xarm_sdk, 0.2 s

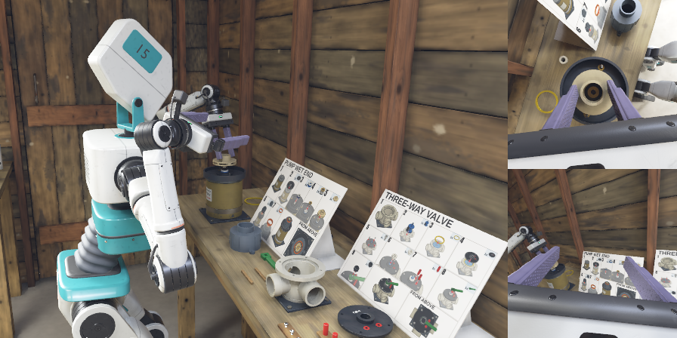R 250 -336 462, 82 56 -7, 51 -79 -33, 128. L 471 220 254, 13 -33 -94, -92 -38 0, 58. Base. Camera -159 -1420 656, 40 88 -25, 91 -41 2
right.set_servo_cartesian([250.4, -336.4, 462.0, -101.9, -70.2, -44.5])
right.set_gripper_position(850)
left.set_servo_cartesian([470.5, 220.4, 254.1, 179.8, -20.7, -67.5])
left.set_gripper_position(383)
base.move(0.0, 0.0, 0.0)

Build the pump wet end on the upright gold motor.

right.set_servo_cartesian([250.3, -336.5, 461.9, -101.9, -70.2, -44.5])
left.set_servo_cartesian([469.9, 221.7, 252.0, 179.8, -12.7, -67.6])
